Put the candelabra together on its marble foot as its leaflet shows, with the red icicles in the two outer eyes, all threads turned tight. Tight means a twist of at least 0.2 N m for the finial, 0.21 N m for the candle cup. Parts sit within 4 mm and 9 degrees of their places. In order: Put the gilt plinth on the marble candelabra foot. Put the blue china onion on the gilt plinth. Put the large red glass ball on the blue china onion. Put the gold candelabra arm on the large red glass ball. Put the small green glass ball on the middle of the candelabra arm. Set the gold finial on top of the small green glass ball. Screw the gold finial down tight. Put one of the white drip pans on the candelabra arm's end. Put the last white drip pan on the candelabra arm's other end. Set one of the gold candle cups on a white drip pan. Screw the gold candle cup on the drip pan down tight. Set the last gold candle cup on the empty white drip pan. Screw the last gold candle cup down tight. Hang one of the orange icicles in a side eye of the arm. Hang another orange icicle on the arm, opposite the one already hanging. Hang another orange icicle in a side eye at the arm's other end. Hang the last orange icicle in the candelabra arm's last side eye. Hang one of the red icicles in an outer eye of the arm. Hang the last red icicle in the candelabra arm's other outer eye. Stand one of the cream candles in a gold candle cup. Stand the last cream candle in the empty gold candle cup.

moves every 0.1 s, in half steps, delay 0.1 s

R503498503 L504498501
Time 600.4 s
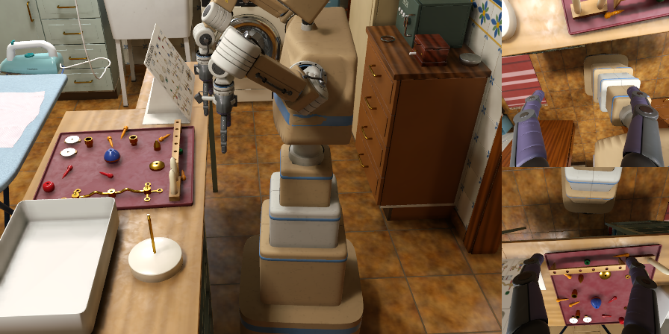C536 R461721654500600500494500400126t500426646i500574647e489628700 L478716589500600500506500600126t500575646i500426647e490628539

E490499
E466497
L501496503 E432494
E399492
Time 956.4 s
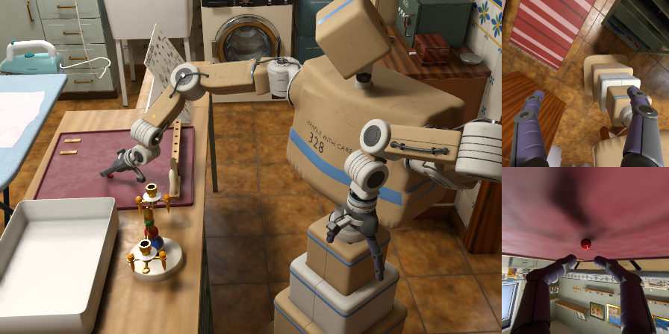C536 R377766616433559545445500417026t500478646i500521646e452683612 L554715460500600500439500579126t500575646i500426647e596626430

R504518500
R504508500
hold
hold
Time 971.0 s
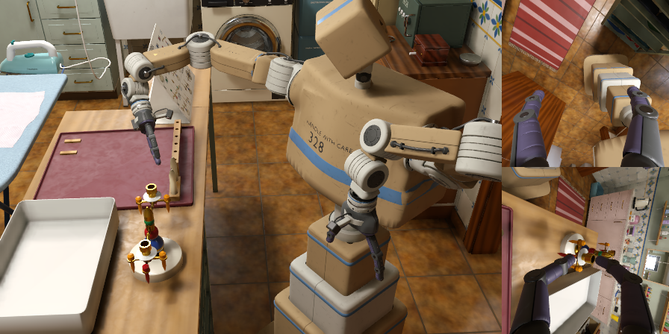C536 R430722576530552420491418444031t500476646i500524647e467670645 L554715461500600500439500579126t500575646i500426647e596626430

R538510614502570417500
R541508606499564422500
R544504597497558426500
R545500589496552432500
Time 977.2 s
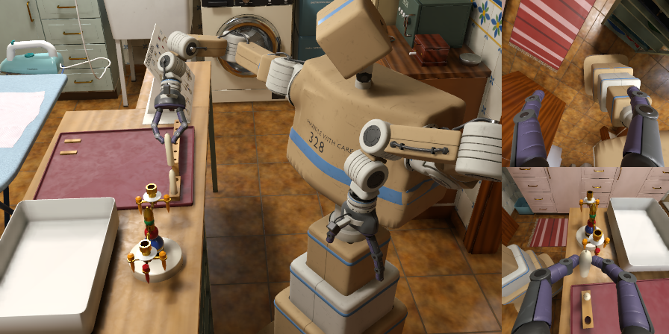C536 R435707571499563422400500502014t500484646i500515647e481673657 L554715460500600500439500579126t500575646i500426647e596626430

R463460394498478502500
R466474399498472502500
R471490413498474500500
R481508444498482500500
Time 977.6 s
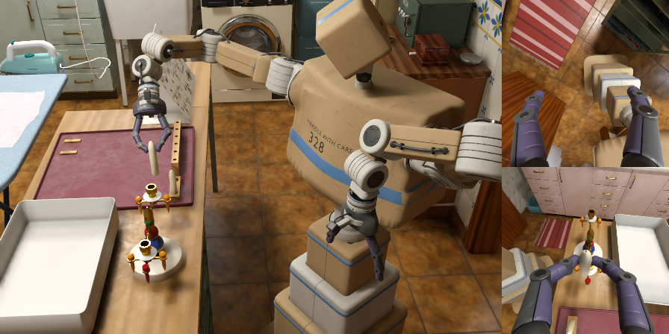C536 R428702552511563423401500486014t500484646i500515647e467666644 L553715460500600500439500579126t500575646i500426647e596626430

R492518471
R501514490498498502500
hold
hold
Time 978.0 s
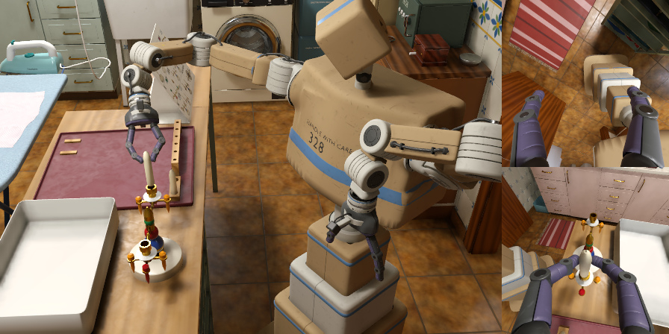C536 R426705547515562423402500480014t500484646i500515647e461665635 L554715461500600500439500579126t500575646i500426647e596626430

hold
R502498500
R500502500
R500506500
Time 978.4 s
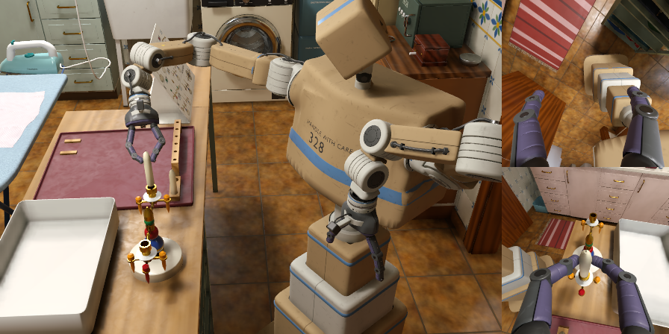C536 R426706546515562423402500480014t500484646i500515647e461666635 L554715460500600500439500579126t500575646i500426647e596626430

R502504498
R504502498
R504502500
R504502502
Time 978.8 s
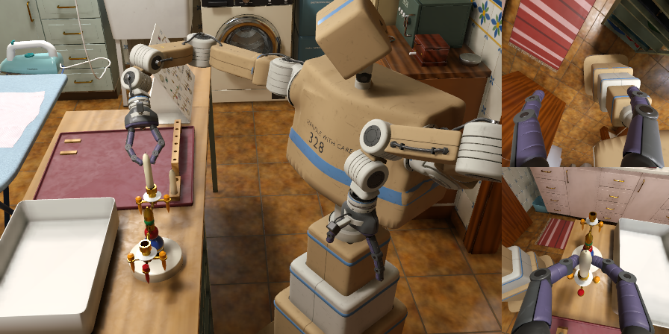C536 R426707546515562423402500480014t500484646i500515647e461666635 L554715460500600500439500579126t500575646i500426647e596626430

R504502502
R504502500
R502502500
R502504500
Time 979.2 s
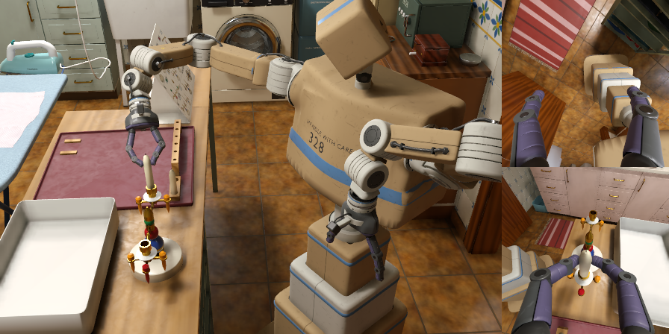C536 R426708546515562423402500481014t500484646i500515647e461667635 L554715460500600500439500579126t500575646i500426647e596626430

R504504500
R504504500
R504506500
R504506500
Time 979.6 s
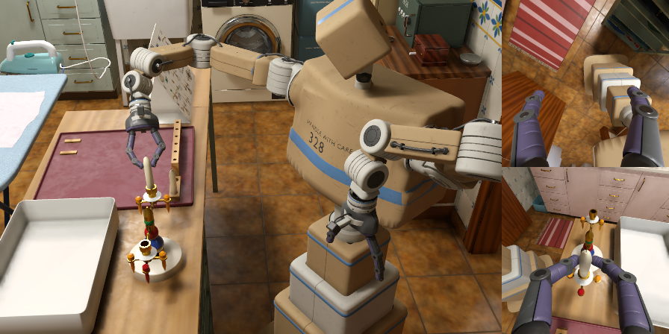C536 R426710546515562423402500481014t500484646i500515647e461667636 L554715460500600500439500579126t500575646i500426647e596626430

R504506500
R504504500
hold
R502498500
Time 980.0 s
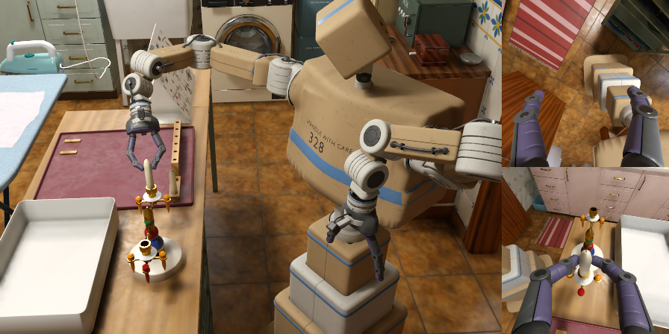C536 R426712546515562423402500481014t500484646i500515647e461668636 L554715460500600500439500579126t500575646i500426647e596626430

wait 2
Rt500513495i500481492
Rt500505498i500493497
Rt500499500i500501500
Rt500497500i500503500
Rt500495500i500504500
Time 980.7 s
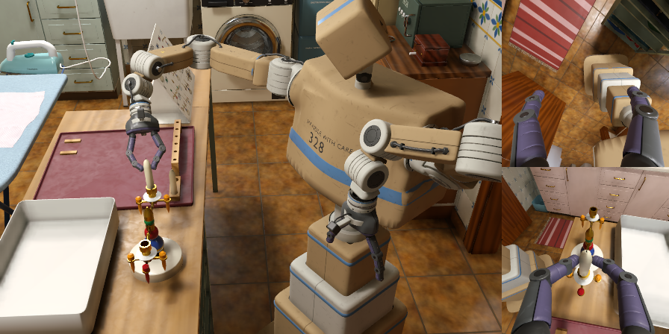C536 R426712546515562423402500481018t500483646i500517647e461668636 L554715460500600500439500579126t500575646i500426647e596626430

Rt500492500i500507500
Rt500495500
Ri500504500
R504494502
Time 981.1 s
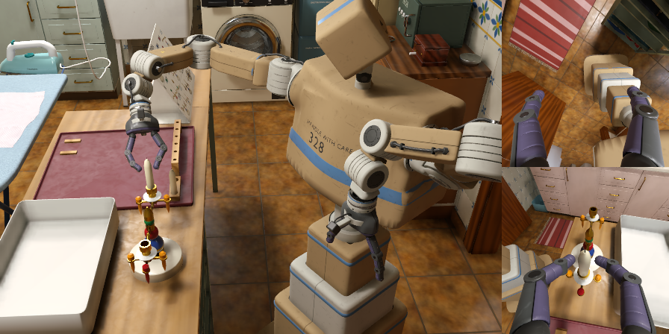C536 R426712546515562423402500481031t500476646i500524647e461668636 L554715460500600500439500579126t500575646i500426647e596626430

R503478510
R500460518500498500500e502480498
R501458528510488503500
R506468536521474506500
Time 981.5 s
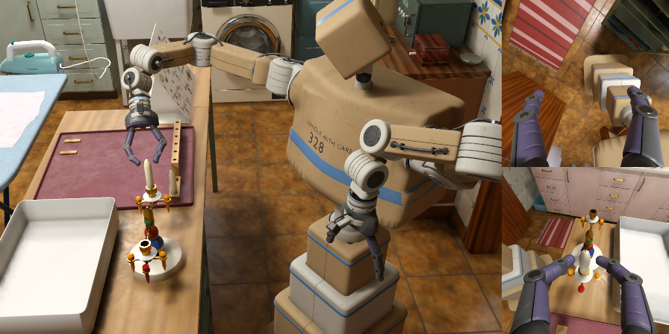C536 R425707549516562423402500479031t500476646i500524647e461666636 L554715460500600500439500579126t500575646i500426647e596626430

R514496533529460511500e472430419
R518522530536448516500e476416404
R518538532541442521500e484418399
R518542534539440525500e491434406
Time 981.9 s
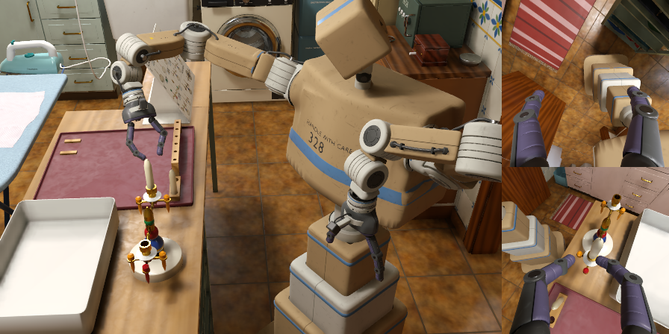C536 R428709557530578445413499451031t500476646i500524647e457654624 L553715460500600500439500579126t500575646i500426647e596626430

R520542536536438528500
R519542538534434532500
R517540538528434535500
R517540540523430538500
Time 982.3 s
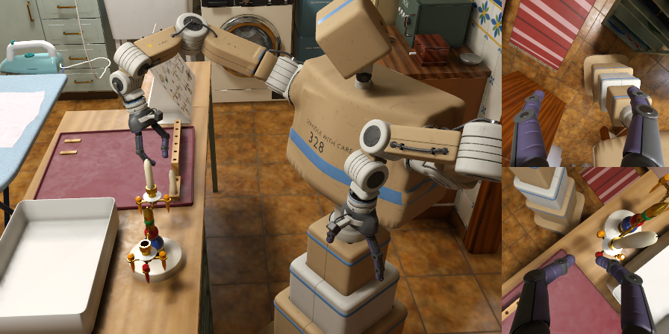C536 R431720566526595483448499414031t500476646i500524647e457643610 L554715460500600500439500579126t500575646i500426647e596626430

R515538542517430540500
R514538547513430543500
R514534547507430541500
R515530544501428540500
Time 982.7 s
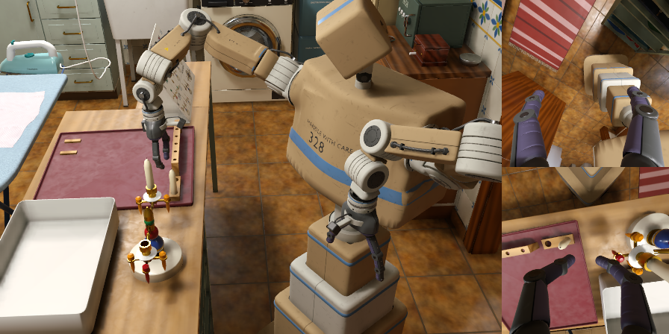C536 R433728576500600499497499400031t500476646i500524647e459643621 L554715460500600500439500579126t500575646i500426647e596626430

R515528544495428539500
R517526542490428537500e534588611
R517522540484426536500e551630621
R515518540482430532500
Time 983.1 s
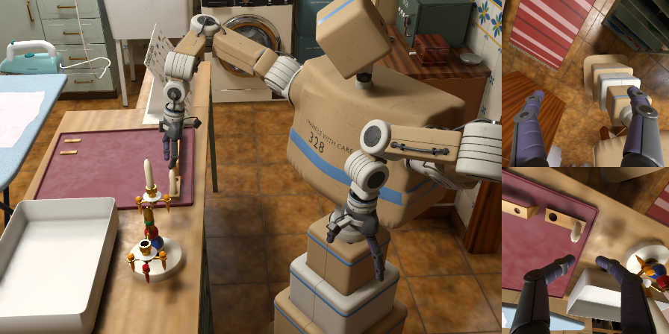C536 R435734583479597489542499409031t500476646i500524647e464653637 L554716460500600500439500579126t500575646i500426647e596626430

R513518541479434529500e597630599
R510520535481440524500e602598574
R506520530486456518500e580554549
R504518514489472511500e549520526
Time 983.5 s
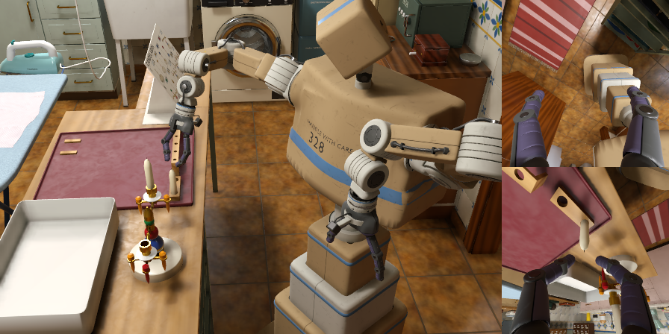C536 R436738591472588462580500440031t500476646i500524647e486682660 L554715461500600500439500579126t500575646i500426647e596626430

R502512504495486505500e522504512
R502504502498494502500e506500503
Re502504500
hold
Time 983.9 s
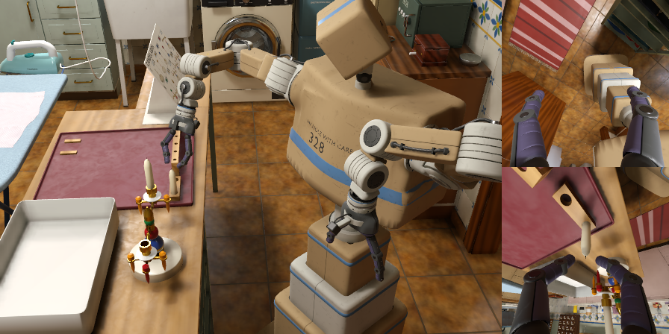C536 R436740592473587458584500445031t500476646i500524647e489683661 L554715460500600500439500579126t500575646i500426647e596626430

hold
R502516496
R499532490500502500500
R497540490
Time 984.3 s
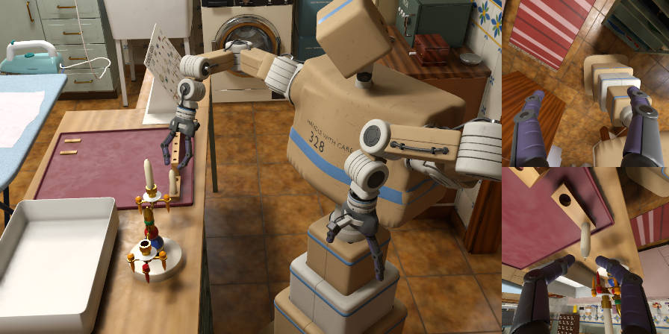C536 R436744591472587458583500445031t500476646i500524647e489682661 L554715460500600500439500579126t500575646i500426647e596626430

R497538490t500505500i500494500
R499530492
R500520496t500505500
R502508498t500505500i500494500
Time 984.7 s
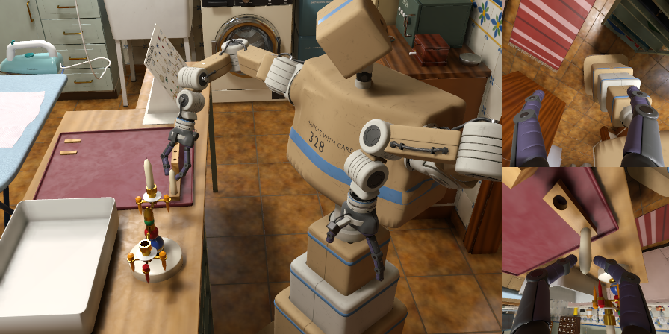C536 R435751589472587458583500445022t500480646i500519647e487682660 L554715460500600500439500579126t500575646i500426647e596626430

Rt500505500i500494500
Rt500505500i500494500
Rt500503498i500494497
Rt500509496i500485493
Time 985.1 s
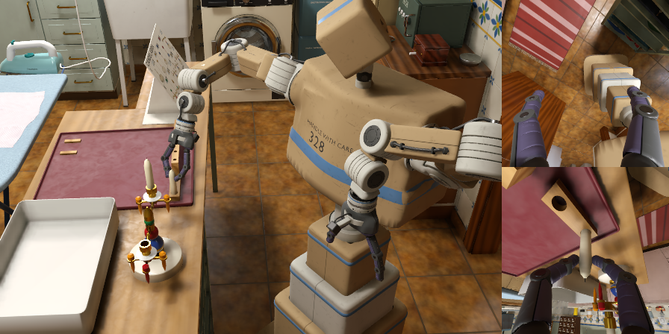C536 R435751589472587458583500444017t500483647i500517648e487682660 L554715460500600500439500579126t500575646i500426647e596626430

Rt500514493i500478489
R502494500t500515494i500478490
R502476500t500516494
R504458500t500515494
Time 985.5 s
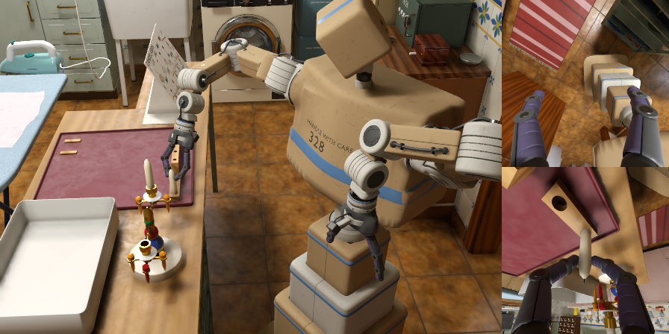C536 R435750589472587458583500445015t500484646i500515646e487681660 L554715460500600500439500579126t500575646i500426647e596626430

R504444500
R503436496
R507424475e472486485
R512412452500502500500
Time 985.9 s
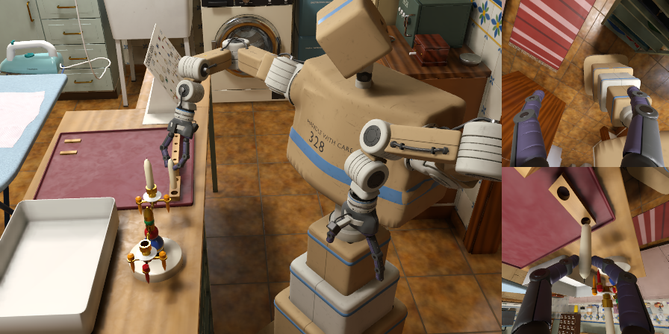C536 R435737587472586458583500444015t500484646i500515646e485680659 L554715461500600500439500579126t500575646i500426647e596626430

R518406431500504500500
R522404415500504498500
R523408405
R522416401500502500500
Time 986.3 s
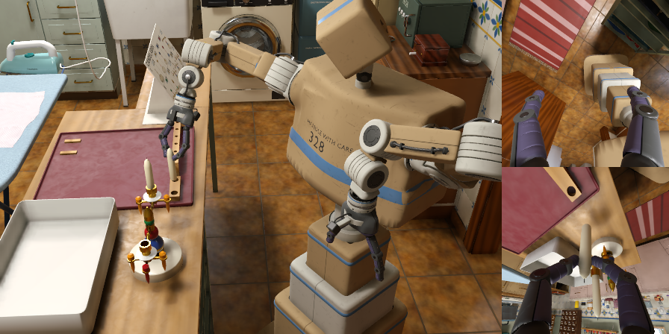C536 R439719571471586459582500442015t500484646i500515646e472667649 L554715460500600500439500579126t500575646i500426647e596626430

R523424392498500502500
R523434386496496502500e456408407
R520446381496494500500e468412401
R515456377494492503500e476426398
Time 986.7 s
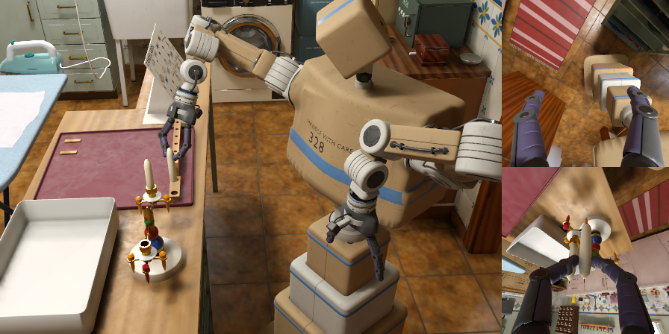C536 R442707551470586458582500443015t500484646i500515646e463653635 L554716460500600500439500579126t500575646i500426647e596626430

R513468372494490503500
R507478374494488503500
R501484373494490503500
R493486374494492503500
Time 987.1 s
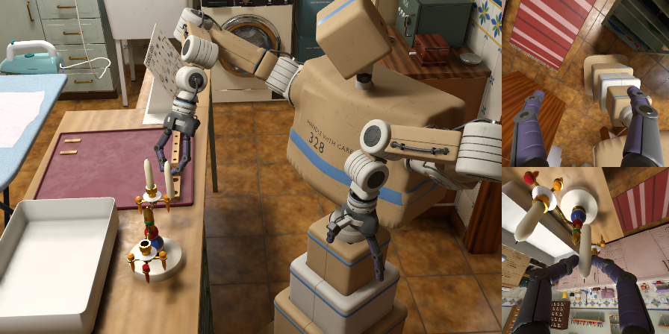C536 R444701521473584454586500449015t500484646i500515646e458639606 L554715460500600500439500579126t500575646i500426647e596626430

R477488376498498500500
R461490380502504500500e513490376
R451502397504508498500e522498379
R449512413506510497500
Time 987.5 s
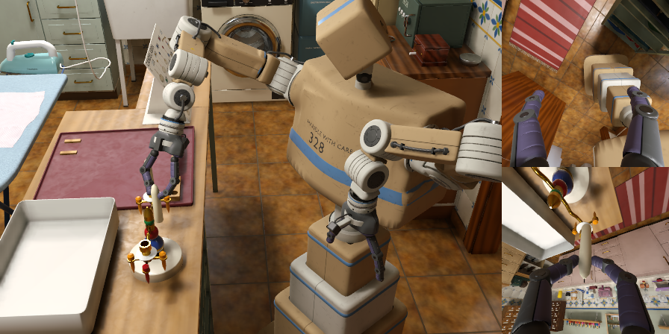C536 R438699498474585455586500449015t500484646i500515646e459637587 L554715460500600500439500579126t500575646i500426647e596626430

R461524446504508500500
R479528476
R490518497498502502500
R494506503
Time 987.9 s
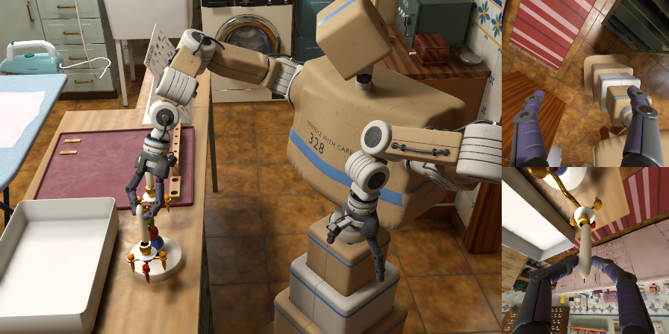C536 R432705488473587459584500445015t500484646i500515646e463639571 L554716460500600500439500579126t500575646i500426647e596626430

hold
hold
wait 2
R500498504
R501498506
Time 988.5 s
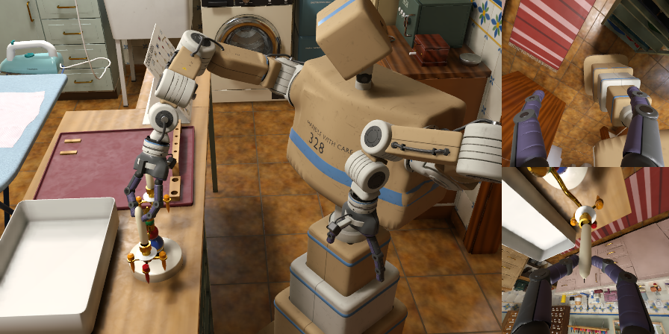C536 R431705488473587458583500445015t500484646i500515646e462640570 L554716460500600500439500579126t500575646i500426647e596626430

R501498506
hold
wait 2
R502500502
R502506504
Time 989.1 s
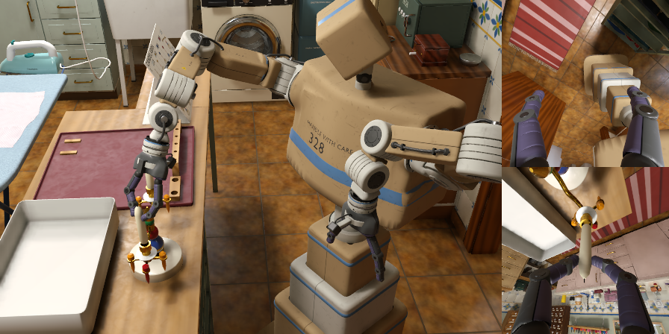C536 R431705488472587458583500445015t500484646i500515646e462640571 L554716460500600500439500579126t500575646i500426647e596626430

R502506504502500500500
R500504504
R502502502
R502502502
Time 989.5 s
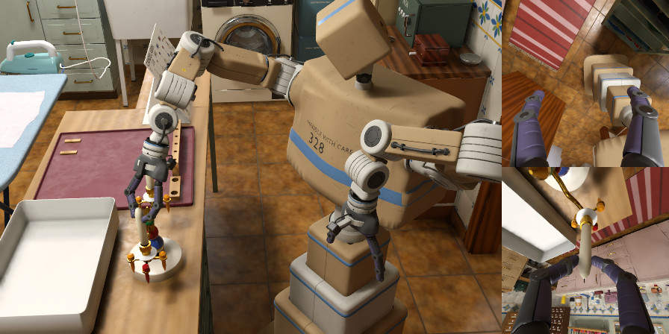C536 R431707489473587459583500445015t500484646i500515646e462641570 L554716460500600500439500579126t500575646i500426647e596626430

R502502502
R502502502
R502504502
R502504502
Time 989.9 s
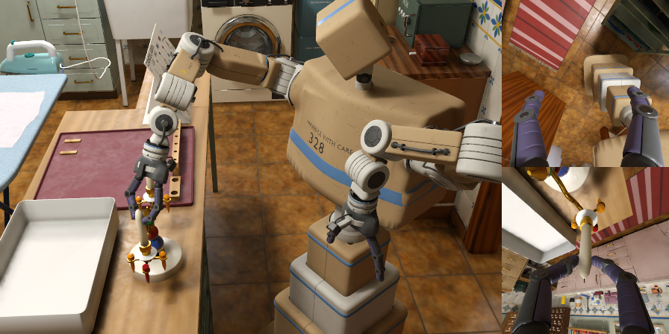C536 R431708488473587459583500445015t500484646i500515646e462642570 L554716460500600500439500579126t500575646i500426647e596626430

R502506502
R502506504
R502506504
R502506502
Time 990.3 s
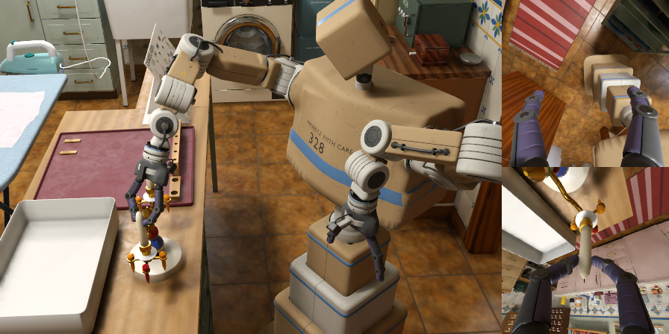C536 R431710488473587459583500445015t500484646i500515646e461643570 L554716460500600500439500579126t500575646i500426647e596626430

R502506502
R502506502
hold
hold
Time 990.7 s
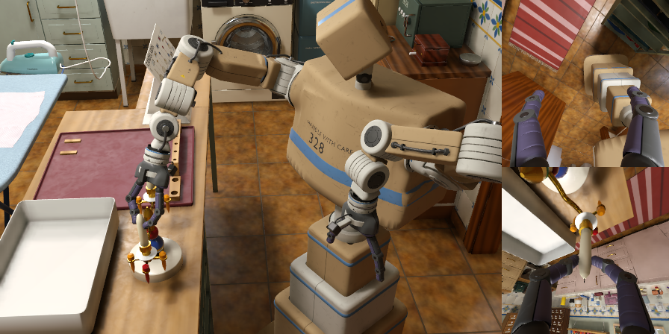C536 R431712488473587459583500445015t500484646i500515646e461644570 L554716460500600500439500579126t500575646i500426647e596626430

hold
Rt500509497i500488496
Rt500501500i500499500
Rt500498500i500502500
Rt500496500i500504500
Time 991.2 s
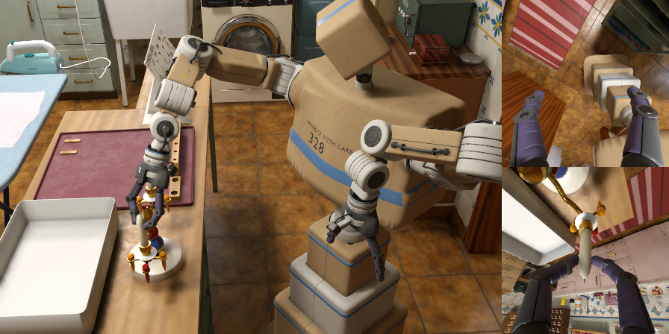C536 R431712488473587459583500445017t500483646i500516647e461644570 L554716460500600500439500579126t500575646i500426647e596626430

Rt500493499i500506499
Rt500494500i500506500
hold
Rt500499500
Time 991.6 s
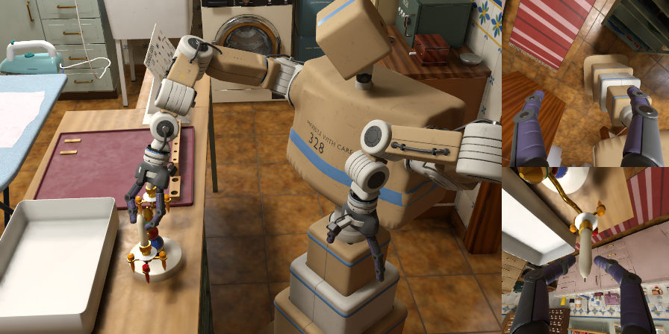C536 R431712488473587459583500445030t500476646i500523646e461644570 L554716460500600500439500579126t500575646i500426647e596626430

R503490506
R505474509
R512452515
R521432526
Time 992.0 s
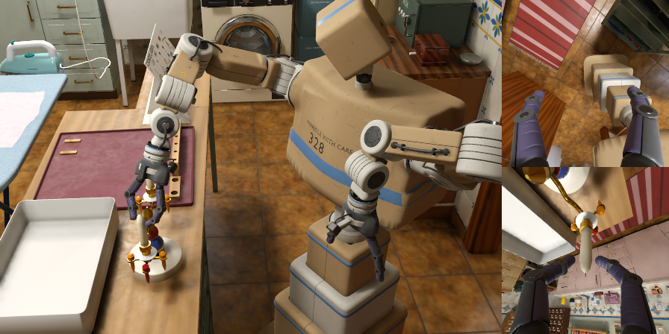C536 R432707490473587459583500445031t500476646i500523647e461641572 L554716460500600500439500579126t500575646i500426647e596626430

R529428537
R538438546500500498500
R538454546e505470540
R531468537
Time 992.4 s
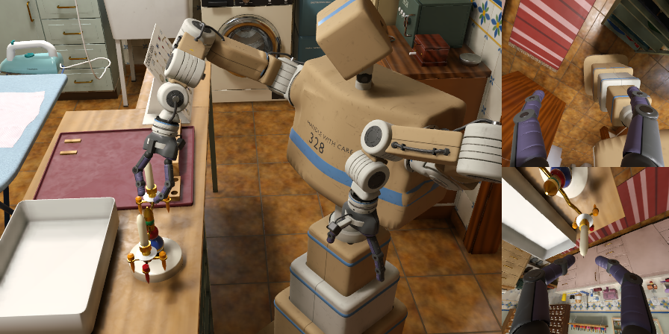C536 R439694498473587458583500445031t500476646i500523647e462633581 L554715460500600500439500579126t500575646i500426647e596626430

R521480524
hold
hold
hold
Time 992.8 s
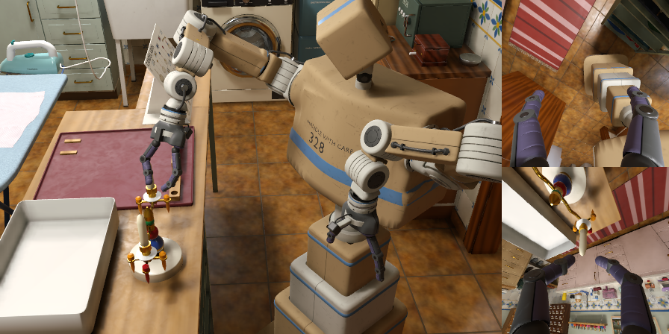C536 R441692500473587459583500445031t500476646i500523647e463632583 L554716460500600500439500579126t500575646i500426647e596626430

hold
hold
hold
hold
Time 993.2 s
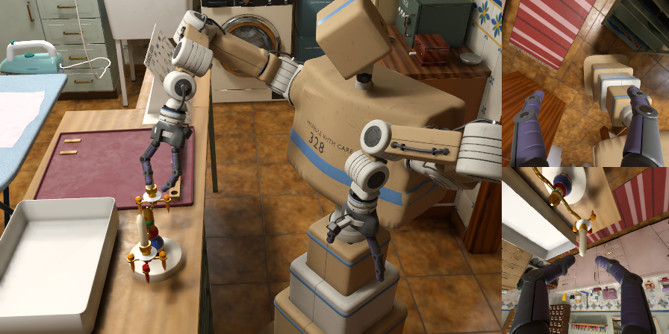C536 R441692501473587459583500445031t500476646i500523647e463632583 L554716460500600500439500579126t500575646i500426647e596626430

hold
hold
hold
hold
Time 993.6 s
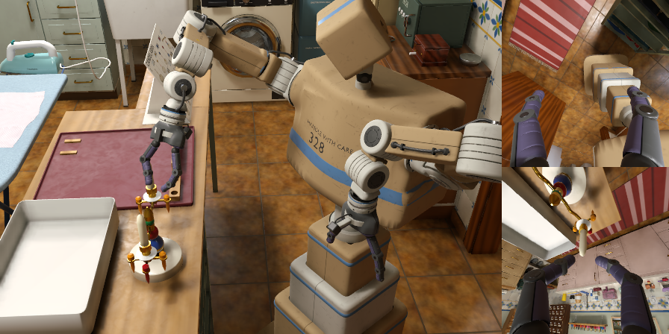C536 R441692500473587459583500445031t500476646i500523647e463632583 L554715460500600500439500579126t500575646i500426647e596626430

done
